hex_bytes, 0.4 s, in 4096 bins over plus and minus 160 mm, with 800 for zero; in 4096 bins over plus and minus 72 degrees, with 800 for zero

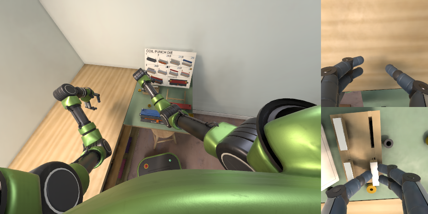R -123 731 599, 0 100 0, -13 0 -99, 8, tips 0 -12 145, 12 13 147, -12 13 146. L -464 664 403, 0 100 0, 31 0 95, 40, tips 0 29 145, 12 -28 147, -12 -29 146. Base. Head -12 60. Camera 790, 0 87 50, 100 0 0

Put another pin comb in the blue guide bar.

8A38E56FE800800800FFF800800800800800800800800800800800800800800800AEC800800800800800800800800800800800800800800
